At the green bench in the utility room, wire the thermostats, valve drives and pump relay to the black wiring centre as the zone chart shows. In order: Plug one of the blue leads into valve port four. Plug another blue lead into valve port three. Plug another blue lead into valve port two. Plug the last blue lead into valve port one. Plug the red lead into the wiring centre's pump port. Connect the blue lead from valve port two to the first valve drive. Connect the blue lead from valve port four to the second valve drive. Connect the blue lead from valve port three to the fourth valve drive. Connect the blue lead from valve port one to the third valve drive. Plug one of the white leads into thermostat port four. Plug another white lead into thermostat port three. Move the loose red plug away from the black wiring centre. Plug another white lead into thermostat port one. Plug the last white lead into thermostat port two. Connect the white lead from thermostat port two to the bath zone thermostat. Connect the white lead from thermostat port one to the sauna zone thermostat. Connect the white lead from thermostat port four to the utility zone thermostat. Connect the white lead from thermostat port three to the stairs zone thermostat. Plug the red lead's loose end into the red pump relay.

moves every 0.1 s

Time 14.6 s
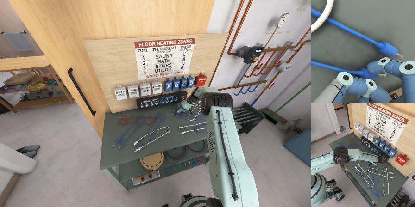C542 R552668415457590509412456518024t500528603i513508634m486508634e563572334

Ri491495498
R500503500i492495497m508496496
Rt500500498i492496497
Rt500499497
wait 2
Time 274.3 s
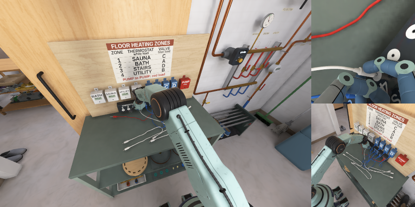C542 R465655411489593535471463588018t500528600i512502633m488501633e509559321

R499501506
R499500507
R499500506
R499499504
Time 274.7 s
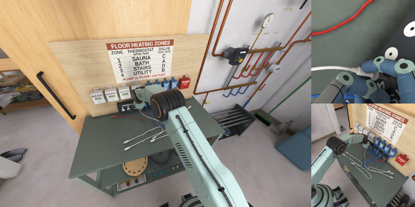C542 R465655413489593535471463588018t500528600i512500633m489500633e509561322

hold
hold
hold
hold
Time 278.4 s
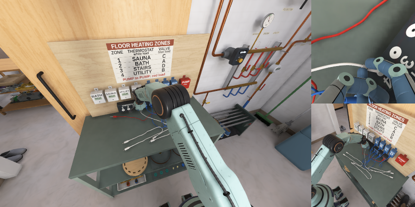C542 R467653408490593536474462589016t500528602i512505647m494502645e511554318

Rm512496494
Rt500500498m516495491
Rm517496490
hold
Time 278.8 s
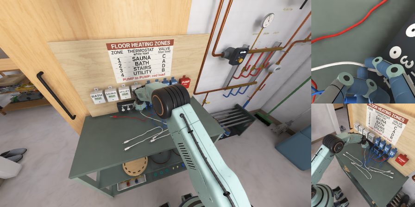C542 R467653408490593536474462589015t500528600i513504648m495501645e511554318

hold
hold
R500501501
hold
R500499503
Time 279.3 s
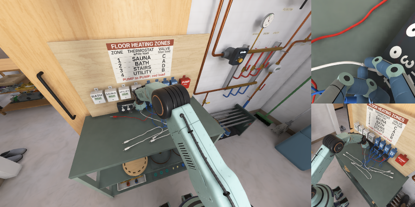C542 R467653408490593536474462589015t500528600i513504648m496501645e511554318

R499498504
R497500505
R496501506
R497502507m503504497
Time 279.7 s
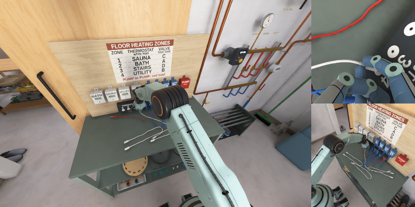C542 R466653409490593536474463589015t500528600i514500648m496497644e510556319

R498503508m503510498
R499503509t500500501m503513499
R500502510m506511497
R500500512t500500502
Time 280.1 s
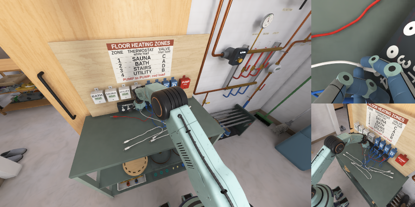C542 R466653411490593535474463589017t500528601i512496646m493495640e510557320

R500499513m507511498
R498499512
R496498512
R495499512
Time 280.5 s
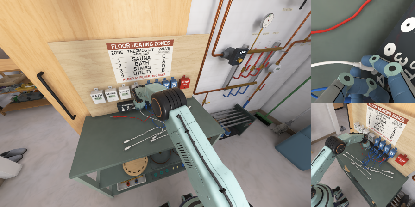C542 R465653412490593535474463589020t500528602i514498647m493490637e509559321

R495501511
R497503509t500500498
R498503508t500499497
R499502508t500498498
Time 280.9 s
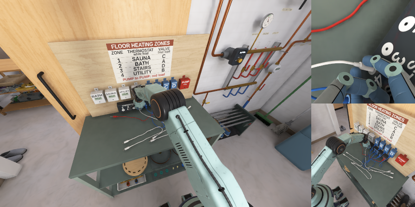C542 R465653414490593535474463589020t500528600i514499648m494490636e509561322

Rt500499498
R499501508t500500501m504511502
Rt500501502
hold
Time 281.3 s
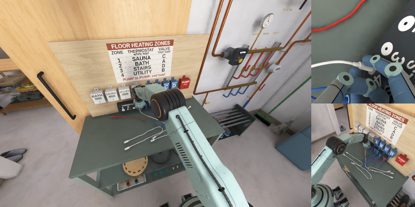C542 R465653414490593535474463589020t500527600i514499648m493489636e509561322

hold
R501501502t500499497
R502501497t500498498
R504501492t500499497
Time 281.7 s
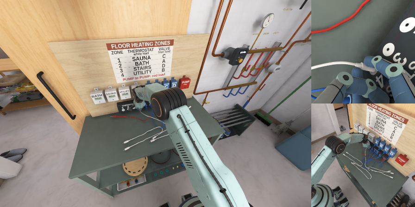C542 R465653412490593536474462589017t500526598i514504649m493494638e510559320

R504501491t500501500i487500495m505507500
R503501494t500501501i487495494m506502498
Rt500501502m506500497
R502500498
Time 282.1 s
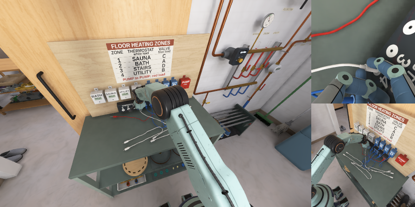C542 R466653410489592537474462589018t500527599i514508650m493500640e510556319

hold
Rt500501502i506503500m491505502
Rt500500499i508505500m493504499
Ri507504499
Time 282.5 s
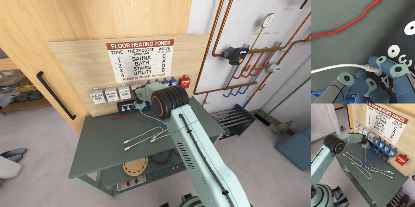C542 R466653409490593536474462589025t500528600i519511650m488503640e510556319

Ri507504500m492504500
Ri502501499m489508505
Rt500500501i500500499m493507506
Ri499499498m497505504
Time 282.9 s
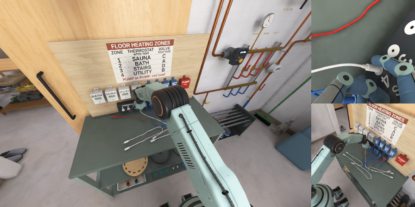C542 R467653409490593536474462589035t500527599i522512649m479510643e510556319

Rt500501502m500503503
Rt500501502i500500499
Rt500501502
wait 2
R500493498
R501485495
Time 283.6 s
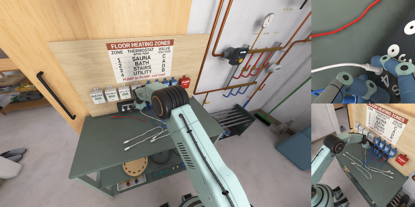C542 R467652409490593536474462589036t500529602i521512647m479513646e511555318

R504480488
R506480481
R508482472
R510486467
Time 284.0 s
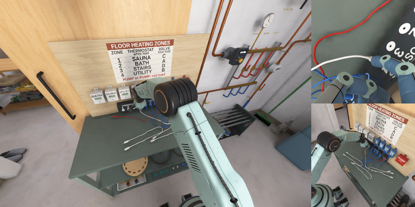C542 R469644401489592537474462589036t500529602i521512647m479513646e513544312

R509490471
R507493479
R503497490
R501499497
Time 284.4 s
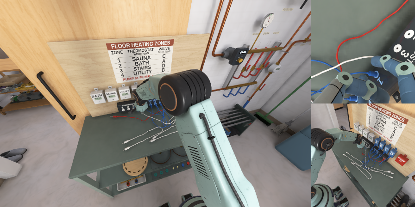C542 R472640392489592537474462589036t500529602i521512647m479513646e516536306

hold
hold
R503496492499501500500
R507491483499502500500
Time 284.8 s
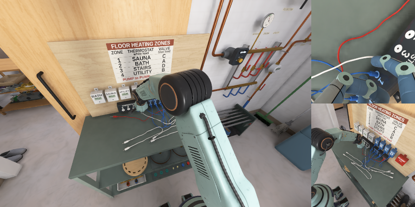C542 R472640391490593536474462589036t500529602i521512647m479513646e516535305

R512484473500503500500
R518479465500504500500
R525476464500505500500
R532476468500507500500
